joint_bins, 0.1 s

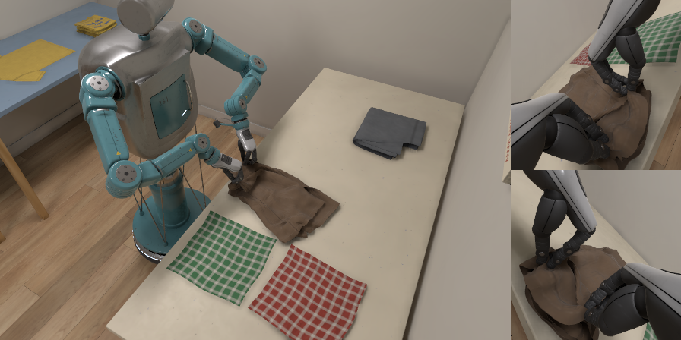R joints 64 37 -89 118 22 -65 71, 441 -58 845, 3 8 -100, 93 37 6, 0, tips 16 45 122, 22 57 126, 5 46 121. L joints 56 34 -79 117 25 -69 62, 429 49 845, -4 -8 -100, -92 38 0, 0, tips 14 -39 125, 21 -52 126, 3 -54 126. Torso joints 310. Base. Camera 985 -851 1852, -35 62 -71, 87 50 0

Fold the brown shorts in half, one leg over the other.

129 128 128 129 129 127 128 0 128 128 128 128 128 128 128 128 128 128 128 128 128 129 127 128 0 128 128 128 128 128 128 128 128 128 128 128 128 128
